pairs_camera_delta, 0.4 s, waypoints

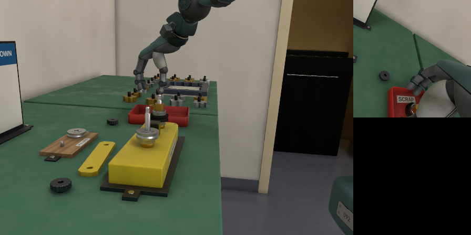R -67 -82 788, -6 96 27, -76 -22 61, 53, tips 15 13 124, 24 81 125, 6 81 125. Camera 245, 4 -96 -26

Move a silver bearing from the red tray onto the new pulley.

position x=-5 y=+22 z=+101 rotation rx=+0.4 ry=+5.6 rz=+2.0 grip=+1 thumb thumb_x=+0 thumb_y=-1 thumb_z=+0 index index_x=+0 index_y=+0 index_z=+0 middle middle_x=+0 middle_y=+0 middle_z=+0
